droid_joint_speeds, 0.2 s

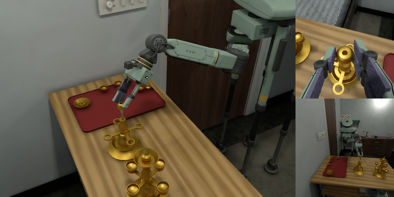R joints -59 108 76 64 104 72 -34, 928 321 245, 64 29 -71, 41 -91 0, 31. Torso joints 535. Base. Camera 1104 1181 915, -24 -76 -60, -95 32 -2

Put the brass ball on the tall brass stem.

[-0.02, -0.02, 0.01, 0.04, 0.02, -0.02, -0.03, 0.85, 0.000, 0.000, 0.000, 0.00]
